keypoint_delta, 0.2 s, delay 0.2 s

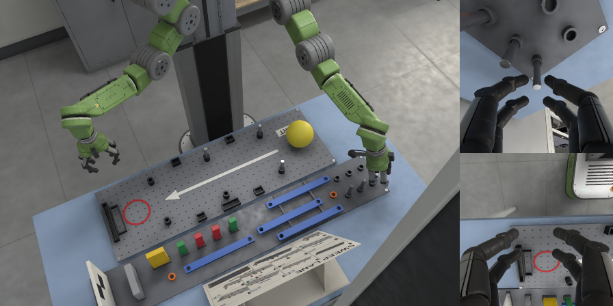R -487 1185 700, 0 100 0, 91 0 42, 49, tips 18 -32 147, 18 32 147, -18 32 147, -18 -32 147. L 447 1258 659, 32 94 -11, 34 -1 94, 22, tips 18 19 147, 18 -19 147, -18 -19 146, -18 19 146. Base. Camera 1325, -4 85 52, 100 5 0

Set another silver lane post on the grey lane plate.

R500500500496500499504500502t500500500i500501500m500501500r500499500 L500499500497501488504500510t500493500i500506500m500505500r500495500 B500500500
